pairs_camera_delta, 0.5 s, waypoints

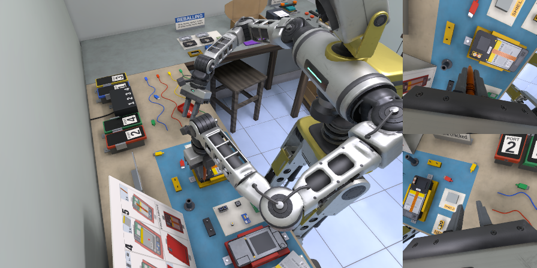R -50 -70 1061, -29 89 35, -77 -43 47, 30. L 9 125 879, 2 69 72, 89 -35 31, 14. Base. Camera 1615, -3 -70 -71

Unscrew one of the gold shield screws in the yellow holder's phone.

R: position x=+0 y=+0 z=+0 rotation rx=-0.2 ry=-0.8 rz=+0.3 | L: position x=+30 y=-25 z=+33 rotation rx=-0.6 ry=+3.1 rz=+2.1 grip=-14 | base forward=+0 left=+0 turn_left=+0.0
